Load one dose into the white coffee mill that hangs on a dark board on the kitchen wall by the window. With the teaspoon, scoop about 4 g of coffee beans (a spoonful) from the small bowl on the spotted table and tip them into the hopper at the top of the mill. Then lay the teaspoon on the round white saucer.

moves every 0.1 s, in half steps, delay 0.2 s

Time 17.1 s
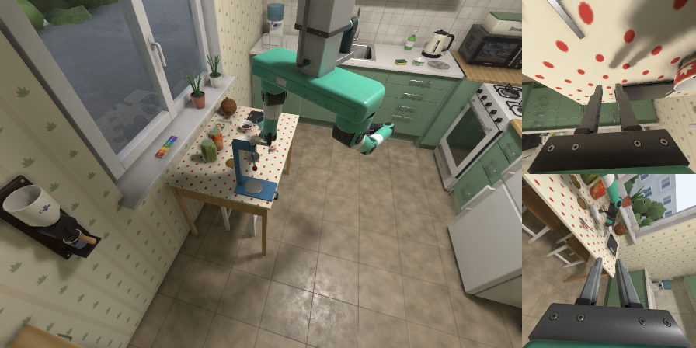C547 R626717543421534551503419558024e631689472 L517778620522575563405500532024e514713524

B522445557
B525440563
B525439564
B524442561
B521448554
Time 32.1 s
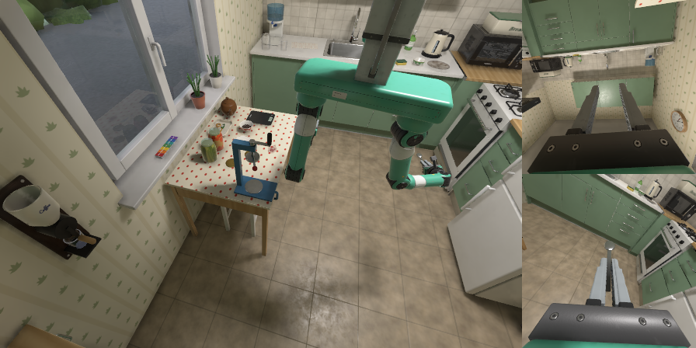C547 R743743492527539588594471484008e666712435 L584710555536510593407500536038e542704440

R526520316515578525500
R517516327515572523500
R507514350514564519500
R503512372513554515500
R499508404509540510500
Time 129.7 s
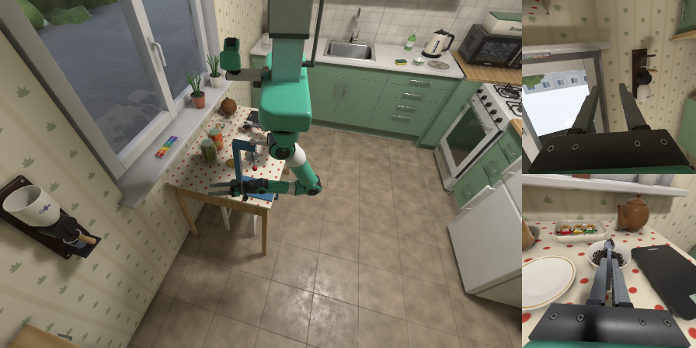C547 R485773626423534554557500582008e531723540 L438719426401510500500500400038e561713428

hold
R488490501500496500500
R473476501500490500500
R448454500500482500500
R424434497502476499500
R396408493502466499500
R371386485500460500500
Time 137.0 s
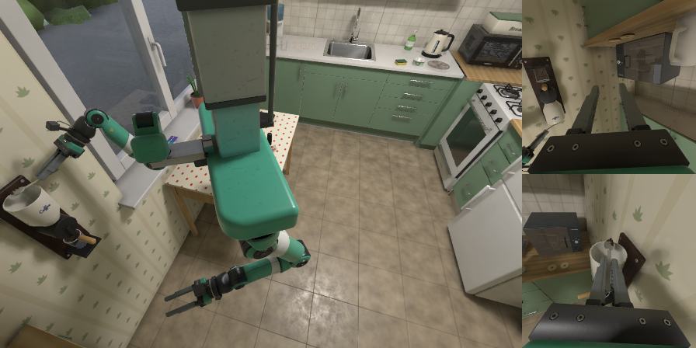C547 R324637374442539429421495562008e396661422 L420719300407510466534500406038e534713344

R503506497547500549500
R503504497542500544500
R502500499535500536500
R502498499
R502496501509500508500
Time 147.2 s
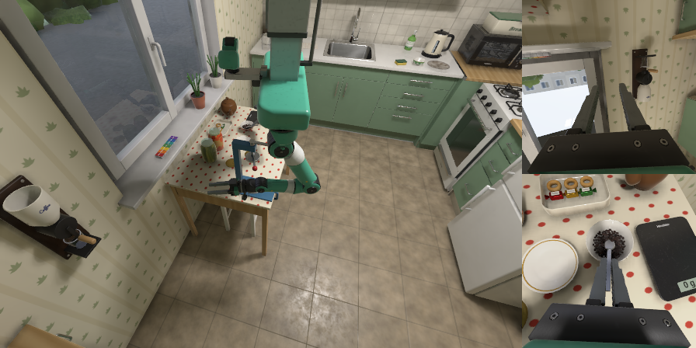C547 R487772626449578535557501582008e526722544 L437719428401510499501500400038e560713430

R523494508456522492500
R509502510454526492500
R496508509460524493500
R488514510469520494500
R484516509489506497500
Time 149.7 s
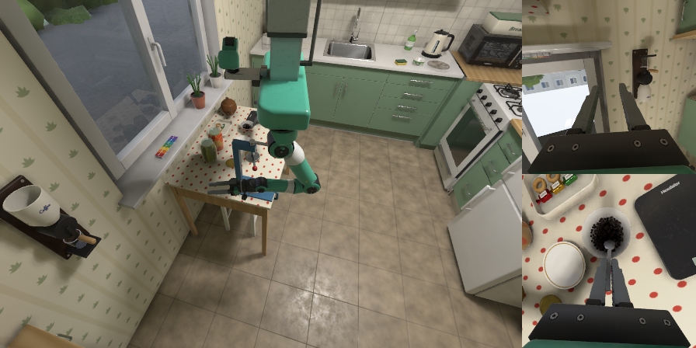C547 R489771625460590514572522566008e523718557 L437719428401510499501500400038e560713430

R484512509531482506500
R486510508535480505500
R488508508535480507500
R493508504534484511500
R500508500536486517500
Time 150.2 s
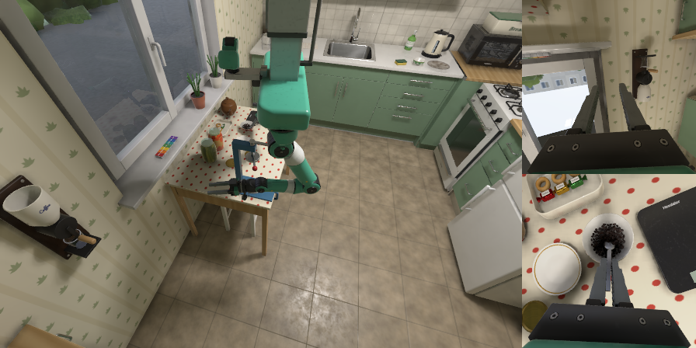C547 R486774627456587522566515574008e523719554 L437719428401510499501500400038e560713430

R507510494538490522500
R512512490540492530500
R517516487537496535500
R519518488536498538500
R518516491530500533500
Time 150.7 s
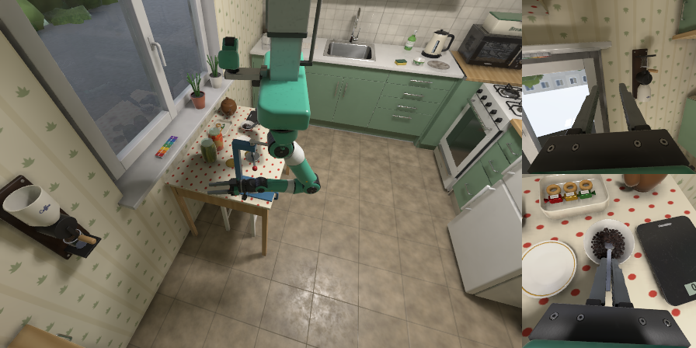C547 R486776626443572538557502582008e526722544 L437719428401510499501500400038e560713430

R515514494523500529500
hold
R504506499507500510500
hold
hold
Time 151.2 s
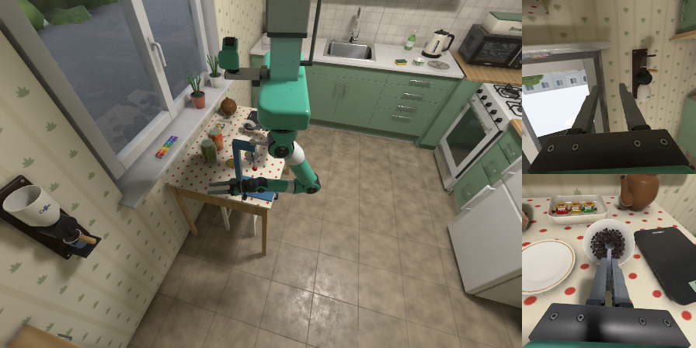C547 R489778625430553548557500582008e528723539 L437719428401510499501500400038e560713430

hold
hold
hold
hold
R500500500502500501500
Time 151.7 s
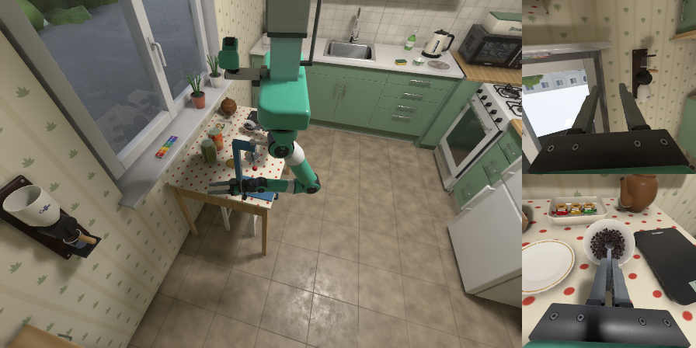C547 R489778625430552549557500582008e529723539 L437719428401510499501500400038e560713430

R501498498504500505500
R501498498507500510500
R501498498508500514500
R501500498511500516500
R502500499511500516500
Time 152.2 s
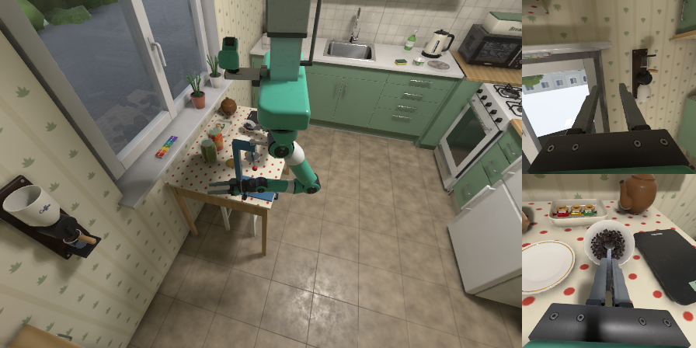C547 R489778624428549550557500582008e529723539 L437719428401510499501500400038e560713430

R502498499510500514500
R501498502508500512500
R499496502507500510500
R499496502507500509500
R498496501504500507500
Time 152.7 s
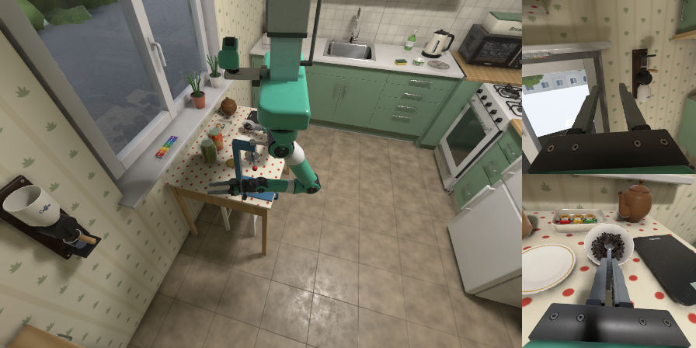C547 R489778624424538552557500582008e529723540 L437719428401510499501500400038e560713430

R496494501504500505500
R495492504501500502500
R491490505
R491488507499500498500
R491486505
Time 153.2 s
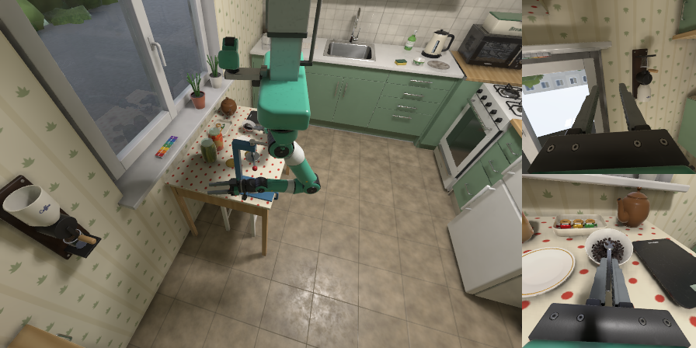C547 R488777625423534553557500582008e530723542 L437719428401510499501500400038e560713430

R491484505
R491480505
R491480505
R493482506
R497488503501500502500
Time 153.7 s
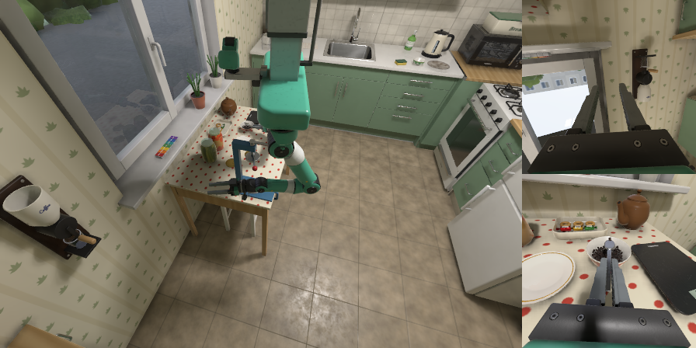C547 R487774626423535553557500582008e529723541 L437719428401510499501500400038e560713430

hold
hold
hold
hold
hold
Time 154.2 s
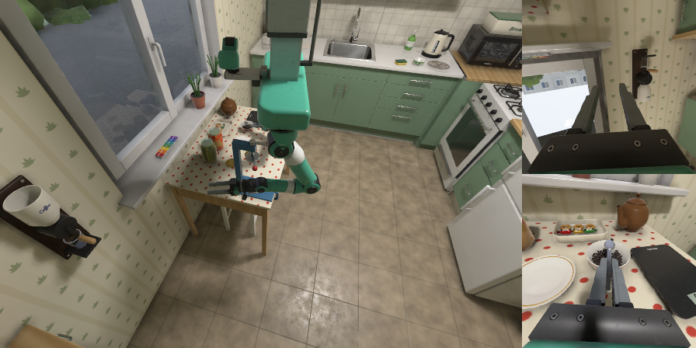C547 R486772626423534553557500582008e529723540 L437719428401510499501500400038e560713430

hold
hold
R500498500494500493500
R501496496488500489500
R502494493477502479500
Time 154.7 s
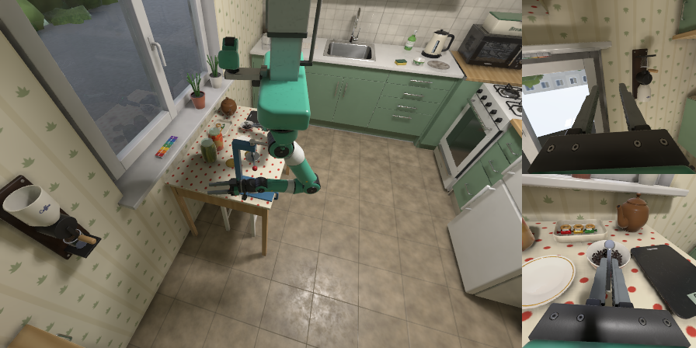C547 R486772626423534553557500582008e529723540 L437719428401510499501500400038e560713430

R503492489471504473500
R505492488465504466500
R507490488463504465500
R507490488460506464500
R507490488460506464500
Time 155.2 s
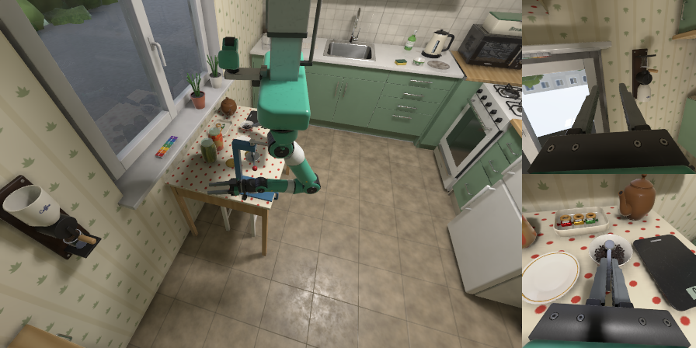C547 R486771625430553547558504582008e528723537 L437719428401510499501500400038e560713430

R507492488460508464500
R507492490460508464500
R504496493460510468500
R499498498459512472500
R494504502457516479500
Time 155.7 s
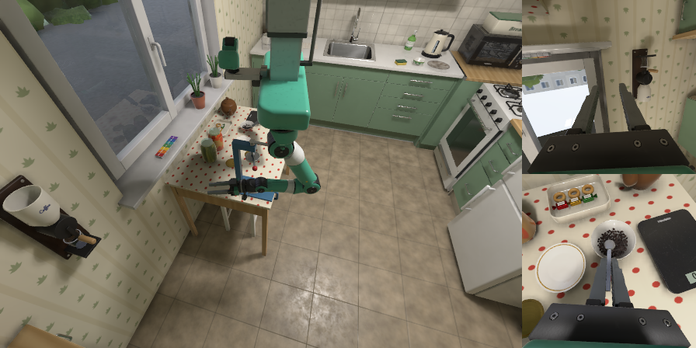C547 R487770622447578533562510577008e527723541 L437719428401510499501500400038e560713430

R490510507458520485500
R486514510
R485516513489506497500
R485516513511494501500
R485516515526484505500
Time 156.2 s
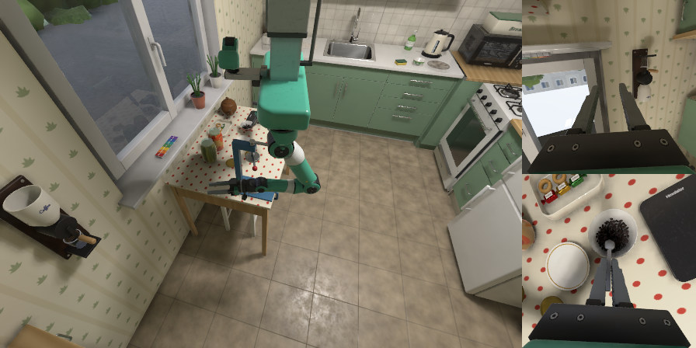C547 R486771623459590516571521567008e523719554 L437719428401510499501500400038e560713430

R487514514537478506500
R490512515544476508500
R496504514544478508500
R501498510540480509500
R510488505531486508500
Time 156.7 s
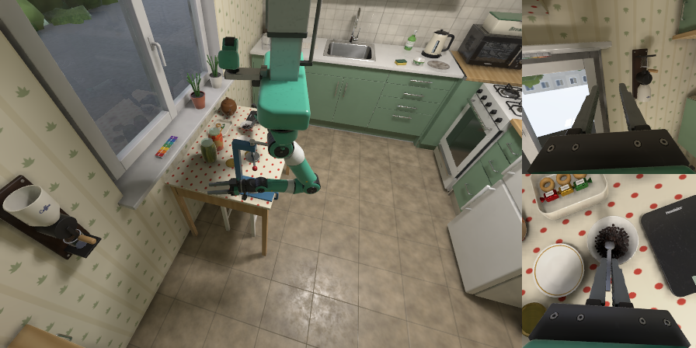C547 R484774625455586525565512575008e523720551 L437719428401510499501500400038e560713430

R519480501518492505500
R529476500500502500500
R535478500484508494500
R534484503469514492500
R531490506460520493500
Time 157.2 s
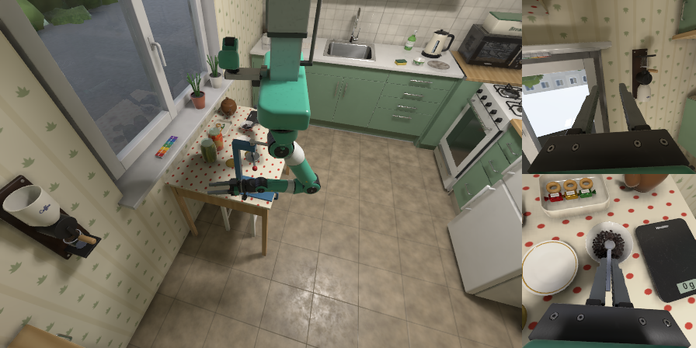C547 R486772626449578536558500582008e526722544 L437719428401510499501500400038e560713430

R519498507454524492500
R507504509454526492500
R495510510462522492500
R488512510474516495500
R482516509495502497500
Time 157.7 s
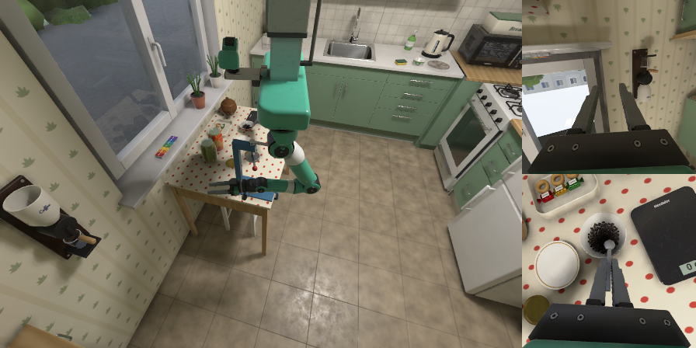C547 R490770627457588521568517571008e525719554 L437719428401510499501500400038e560713430

R479516508515490502500
R479516506531482506500
R480514502540478507500
R481510499544476508500
R484504496543478506500
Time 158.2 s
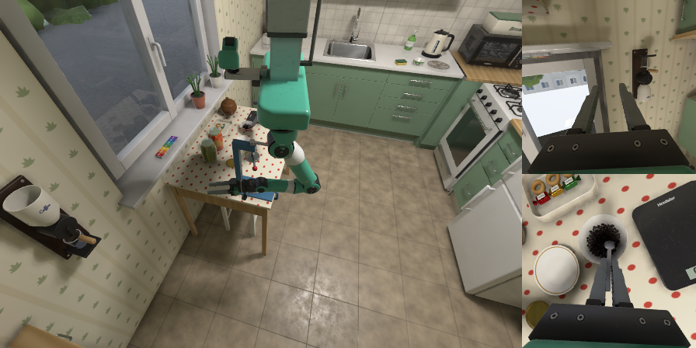C547 R487773629458588519569517571008e523718558 L437719428401510499501500400038e560713430

R493494491538482508500
R503484489527488509500
R512478484514494504500
R518478482500500500500
R522480481484508494500
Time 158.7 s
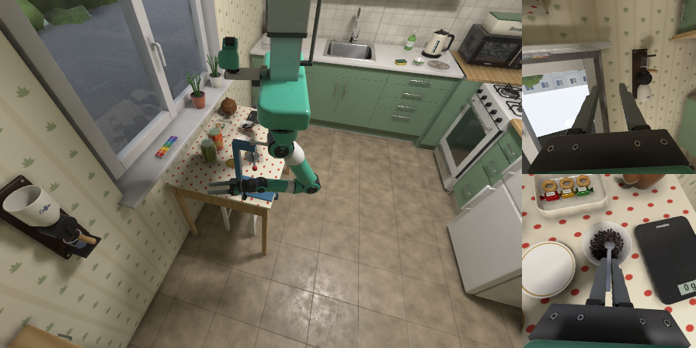C547 R485773628449578536558500582008e525722547 L437719428401510499501500400038e560713430

R522484481471514494500
R517490487462518492500
R509498493456522492500
R500506500456524492500
R493510506456526492500
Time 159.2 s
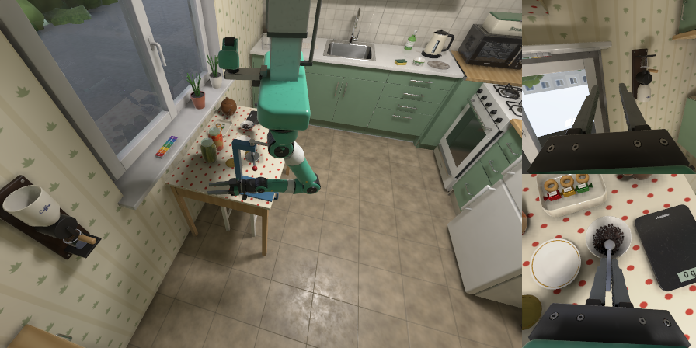C547 R489770625453584529563508577008e525722547 L437719428401510499501500400038e560713430

R490512509469520494500
R486514510
R486514508500500500500
R484514509513492502500
R484512509524484504500
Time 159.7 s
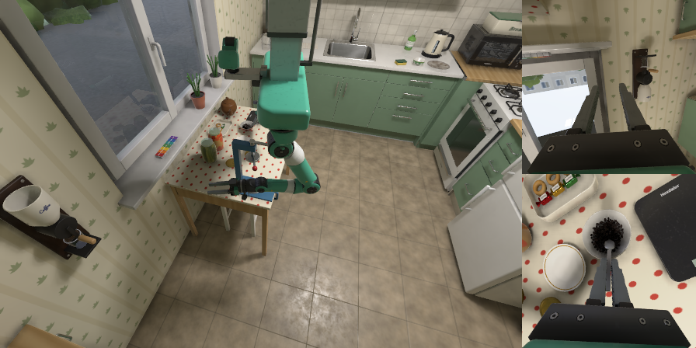C547 R487771626460590515573522565008e523718558 L437719428401510499501500400038e560713430

R484512509531480506500
R486510508533480507500
R488506508535482507500
R493506504534484511500
R498508499536486517500
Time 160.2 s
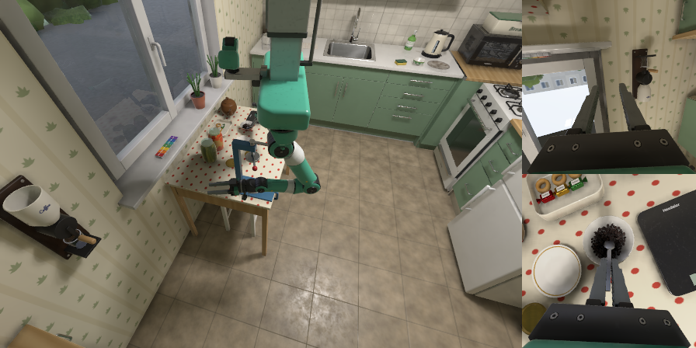C547 R485774627455586524565513575008e523719554 L437719428401510499501500400038e560713430

R507510494538488524500
R512512490537492529500
R512510492529496523500
R509506495
hold
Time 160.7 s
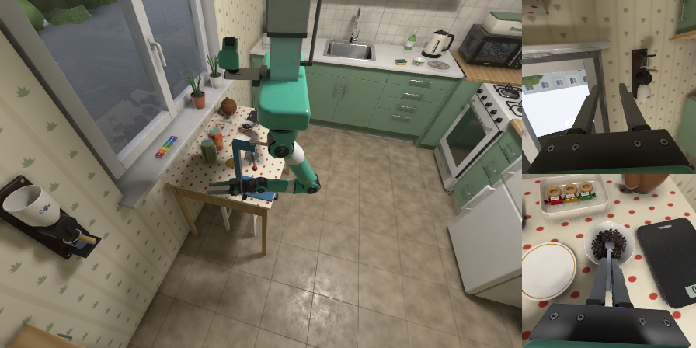C547 R485775627442572539557502582008e526722545 L437719428401510499501500400038e560713430

hold
hold
hold
hold
R505508494508500512500
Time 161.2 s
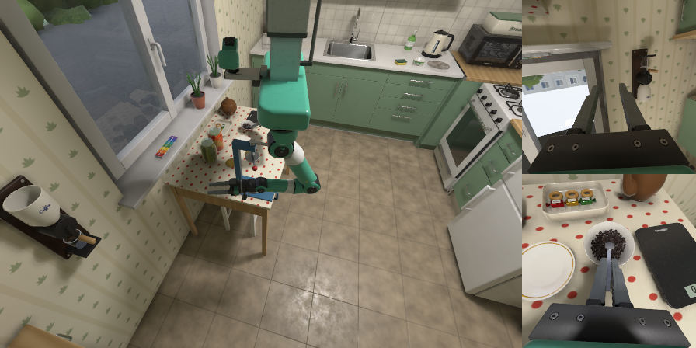C547 R486776627440567542557500582008e527723541 L437719428401510499501500400038e560713430

R510514491515500523500
R514518490521500529500
R514514492520500527500
R509510495
hold
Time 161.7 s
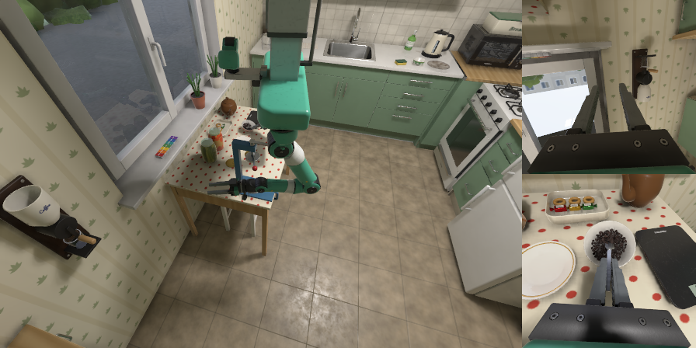C547 R487778625433558546557500582008e528723539 L437719428401510499501500400038e560713430

R502504499503500503500
R500502500
hold
hold
hold
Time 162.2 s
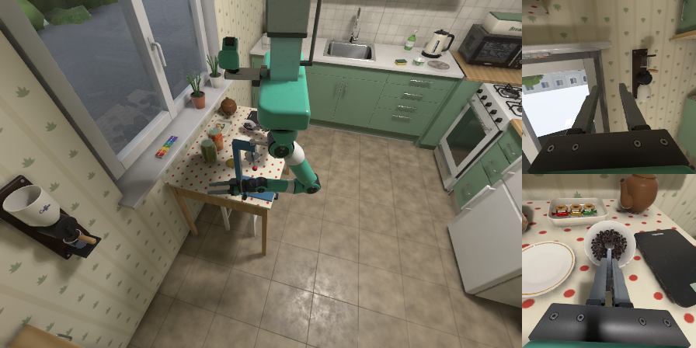C547 R488778625429551549557500582008e528723539 L437719428401510499501500400038e560713430

hold
R498502501501500502500
R498502501503500503500
R498502501505500509500
R500500500508500512500
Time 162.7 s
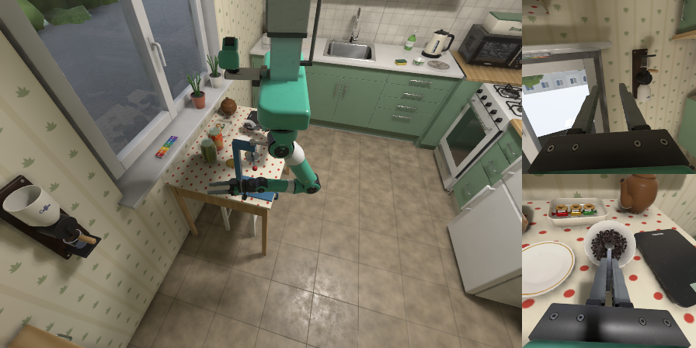C547 R488778625429551549557500582008e528723539 L437719428401510499501500400038e560713430

R500500500508500514500
R502500499511502516500
R500498500510502514500
R501496502510502512500
R501496502507500510500
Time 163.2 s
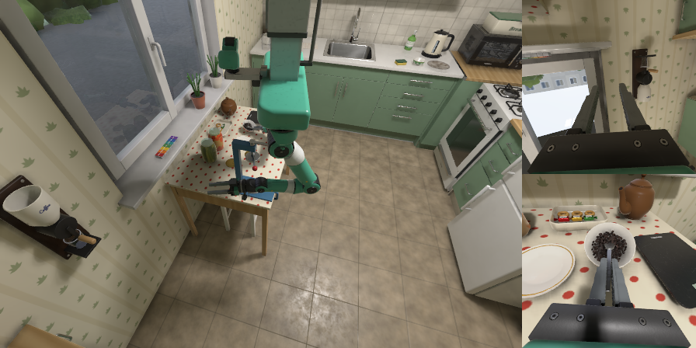C547 R488779625426542552557500582008e529723540 L437719428401510499501500400038e560713430

R501496502507500509500
R499496502504500507500
R496494501504500505500
R493492504
R491490505500500500500
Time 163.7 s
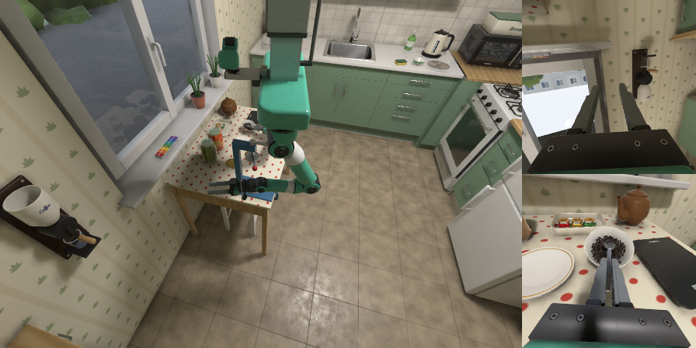C547 R488778625424535554558500582008e529723542 L437719428401510499501500400038e560713430

R491488505
R491486505497500497500
R491484505499500498500
R491480507500500500500
R493480506
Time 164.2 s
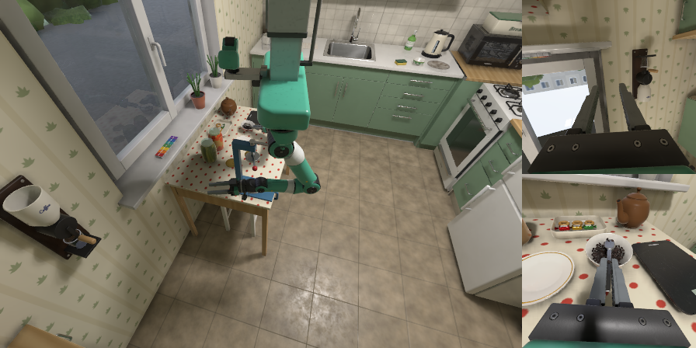C547 R486776626423535554558500582008e529723541 L437719428401510499501500400038e560713430

R493482504
R497488503
hold
hold
hold
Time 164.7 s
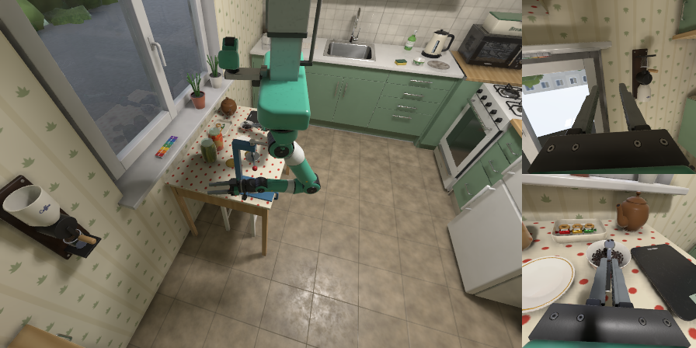C547 R485773627423535554558500582008e529723540 L437719428401510499501500400038e560713430

hold
hold
hold
hold
R499498498494500495500
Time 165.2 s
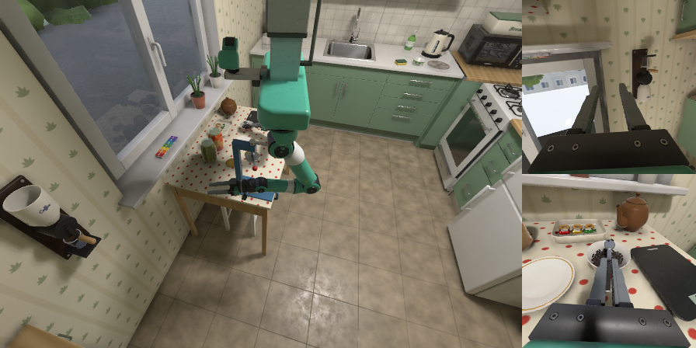C547 R485772627423535554558500582008e529723540 L437719428401510499501500400038e560713430

R500496494488500489500
R504494491478500481500
R504492486469502473500
R508490485464502469500
R509490487463504465500
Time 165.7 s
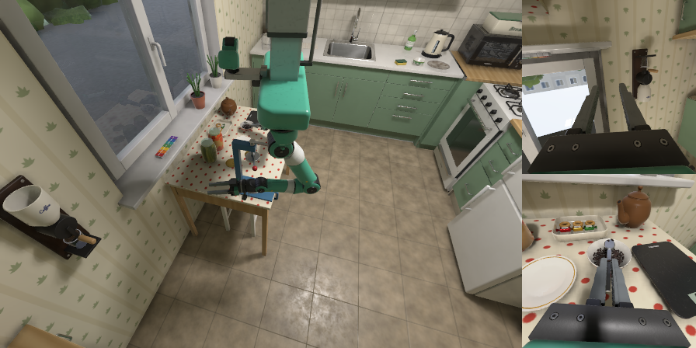C547 R485772626425543551558502582008e528723539 L437719428401510499501500400038e560713430

R511490487462504463500
R511490487462506463500
R511490487460504462500
R509492487460506464500
R506496492460508468500
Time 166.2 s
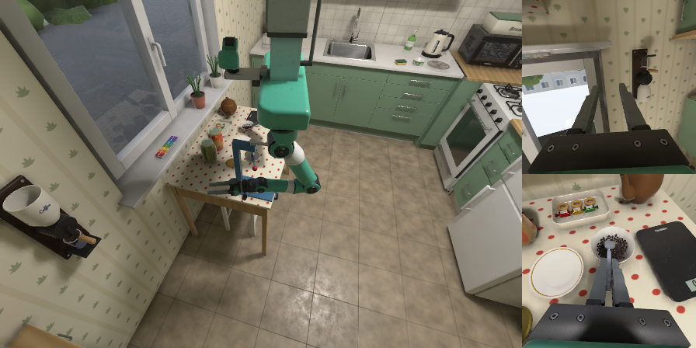C547 R486770623439569539560508580008e527723539 L437719428401510499501500400038e560713430

R503500495459512472500
R498504501457516479500
R491508505458520485500
R488512510
R485516513487508498500
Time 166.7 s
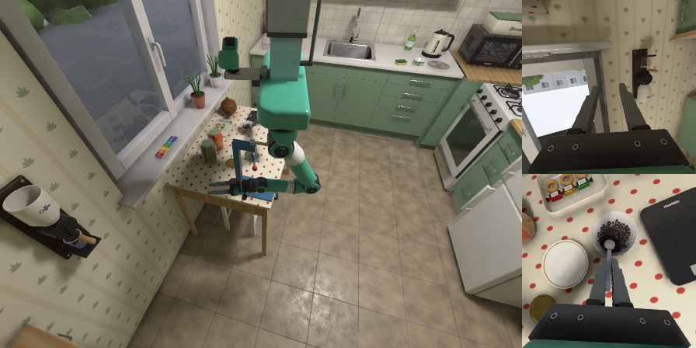C547 R487770622456587521567517572008e525721549 L437719428401510499501500400038e560713430

R485518513509494502500
R484518515526484505500
R485514515537478506500
R490512515543476506500
R496504514543478506500
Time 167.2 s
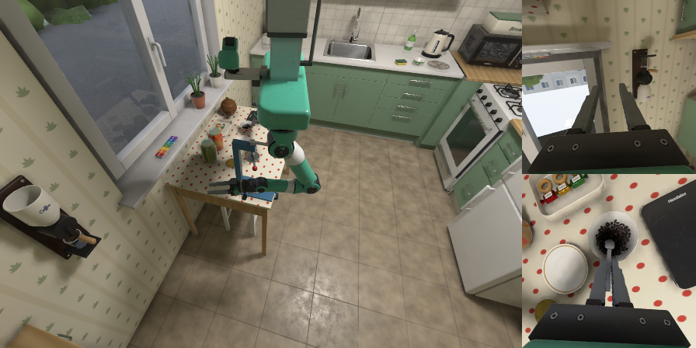C547 R484773624457588519568517571008e523719555 L437719428401510499501500400038e560713430

R501498510540480507500
R509488504531486508500
R519480501519492507500
R529476500501500502500
R535480500484508496500
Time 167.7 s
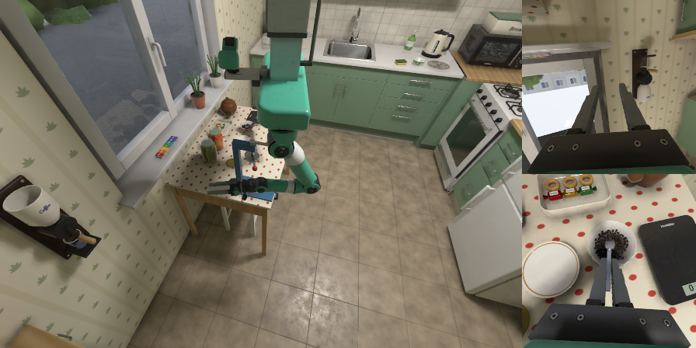C547 R484773626450579534557501582008e525722547 L437719428401510499501500400038e560713430

R535482505471514492500
R531488506460520493500
R521496507456524492500
R509504508454524492500
R496510509462522492500
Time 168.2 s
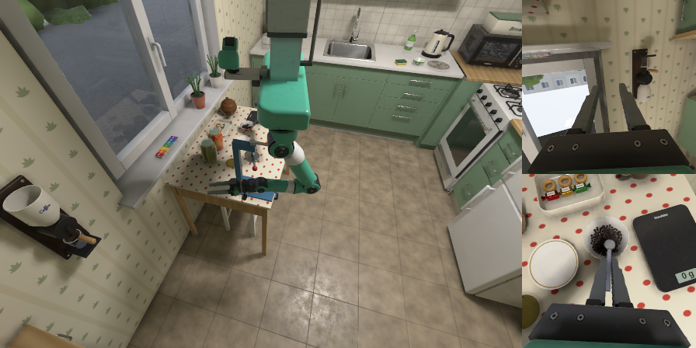C547 R490770627453584527563510577008e525721549 L437719428401510499501500400038e560713430

R486514510471516494500
R482516509493504498500
R479516508513492502500
R479516506531482506500
R478514502540478507500
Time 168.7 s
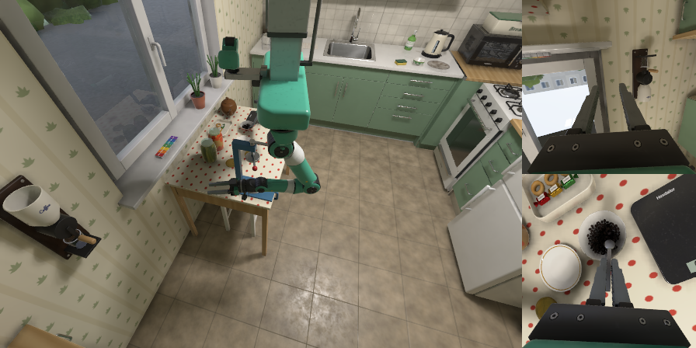C547 R489771628459590515571521567008e523717560 L437719428401510499501500400038e560713430

R481510499543476506500
R485504498543478506500
R494496493538482508500
R501486489530488510500
R510480485516494506500
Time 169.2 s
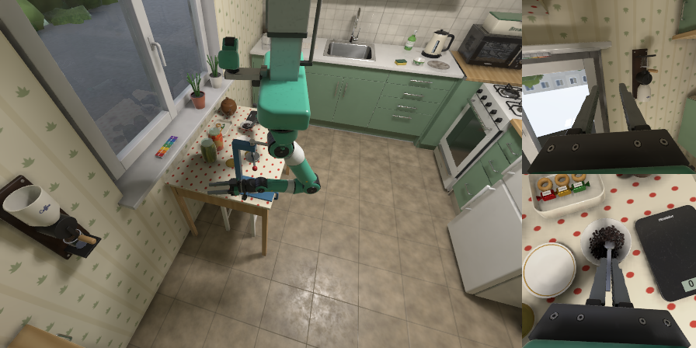C547 R485774629452583530560506580008e524720552 L437719428401510499501500400038e560713430

R517478480502500499500
R521480479484506496500
R524482481471512494500
R517488487462518492500
R510496493458522491500
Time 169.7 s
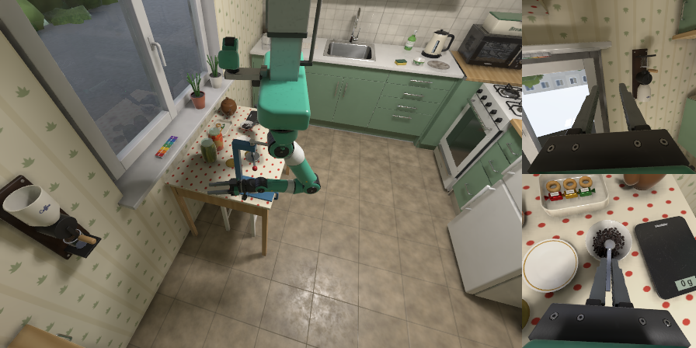C547 R487770626450580534558502581008e526722545 L437719428401510499501500400038e560713430

R500506500456524492500
R495510504456526492500
R490514509467520493500
R486514510
R484514511498502499500
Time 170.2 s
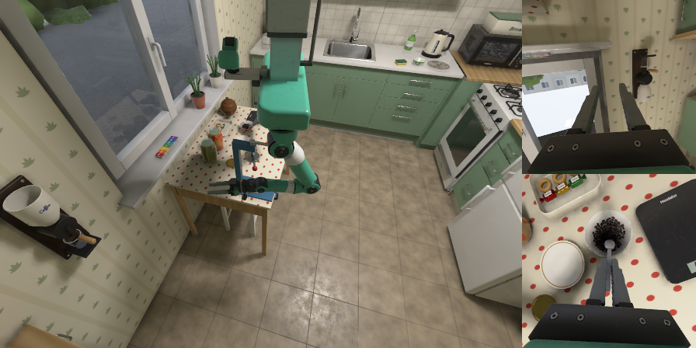C547 R489770625458589518570519569008e524720554 L437719428401510499501500400038e560713430

R486514508511492503500
R484512509524486505500
R484512509531480506500
R484510509537478506500
R486508508540478507500
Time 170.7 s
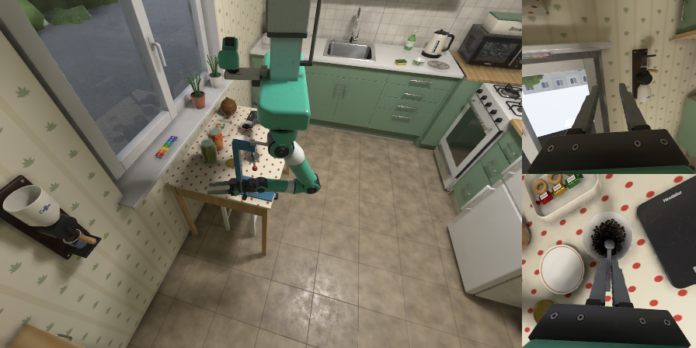C547 R486773627458589518569519570008e523718557 L437719428401510499501500400038e560713430

R489506505543480511500
R494508502542484515500
R499510498540488524500
R507510496536494529500
R509508495524498524500
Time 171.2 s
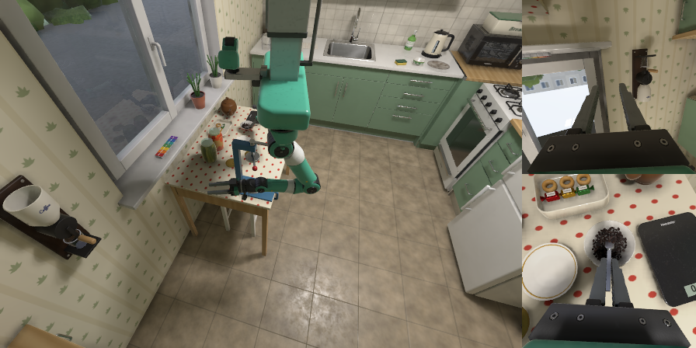C547 R483774628450581532559504581008e524721549 L437719428401510499501500400038e560713430

R509504495515500516500
hold
R502502499
hold
hold
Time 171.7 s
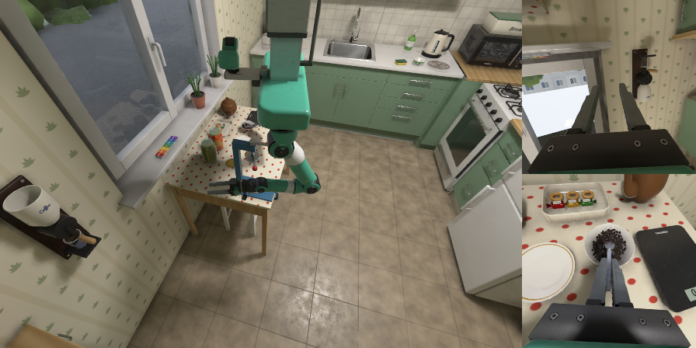C547 R485776627439567543557499582008e527723542 L437719428401510499501500400038e560713430

hold
R503508497505500511500
R509514493513500523500
R512516490517502529500
R512514492518502528500
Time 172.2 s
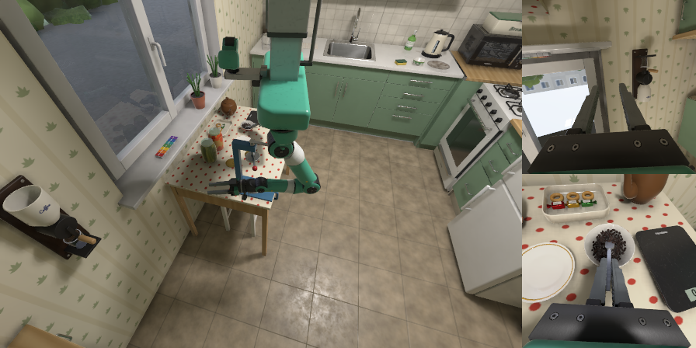C547 R485776627438565543556499583008e527723542 L437719428401510499501500400038e560713430

hold
hold
R502502501
hold
hold
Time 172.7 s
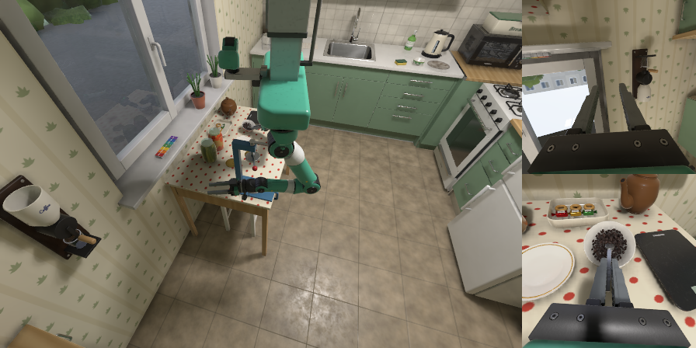C547 R486778626430552549557500582008e528723540 L437719428401510499501500400038e560713430

hold
hold
hold
R500500500503500503500
R500500500506500505500
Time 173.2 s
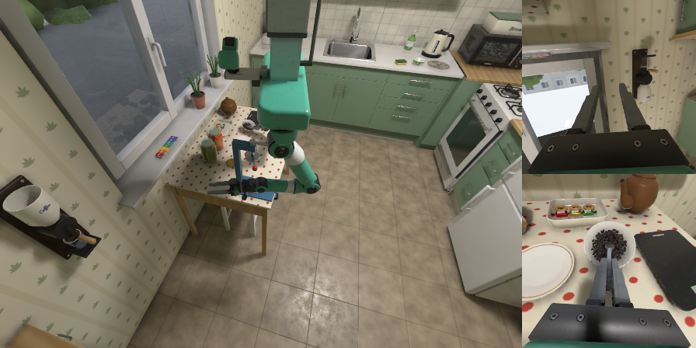C547 R487778626430551549557500582008e528723540 L437719428401510499501500400038e560713430

R501500498507500510500
R501500498508500512500
R501500498508500514500
R502498499510500514500
R502498499510500512500
